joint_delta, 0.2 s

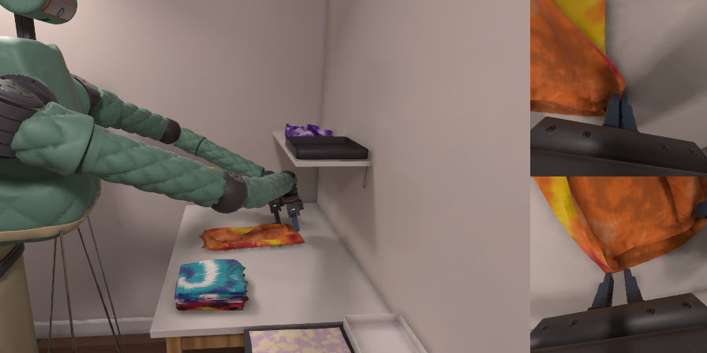R joints 63 -18 -82 41 -133 74 -109, 854 373 840, 24 0 -97, 14 99 3, 20. L joints 55 60 -80 83 67 -55 23, 816 539 796, 25 0 -97, 9 100 2, 3. Torso joints 824. Base. Camera 442 -1033 1472, 19 94 -27, 98 -19 2

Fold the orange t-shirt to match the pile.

R500501500503499504506500 L499499499499500500500497
